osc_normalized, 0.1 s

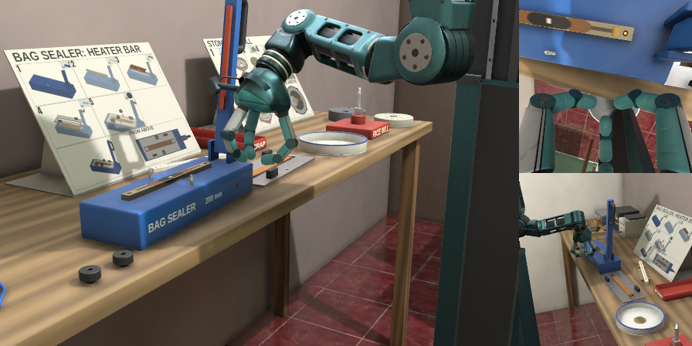R 255 -248 82, 17 -1 -99, -95 -27 -16, 29, tips 0 -23 136, 20 11 136, -20 11 136. Base. Camera 676 640 326, -42 -87 -26, -90 44 0

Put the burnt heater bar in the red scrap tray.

[0.135, 0.007, 0.015, 0.019, -0.012, 0.077, 0.60, 0.000, 0.000, 0.000, 0.000, 0.000, 0.000, 0.000, 0.000, 0.000, 0.000, 0.000, 0.000]
